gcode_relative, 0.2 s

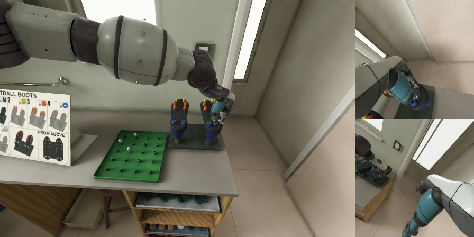R 468 -433 469, 0 0 -100, 100 0 0, 119, tips 21 -14 152, 30 130 154, 6 130 155. L 711 -143 175, 1 -1 -100, -64 77 -2, 6, tips 21 -39 152, 24 -76 154, 9 -56 78. Base. Head 3 36. Camera 243 4 514, 81 4 -59, 5 -100 0

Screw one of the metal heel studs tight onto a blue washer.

T2 G91 G1 X-0.2 Y0.7 Z-0.3 A0.0 B0.0 C13.2 S3.1
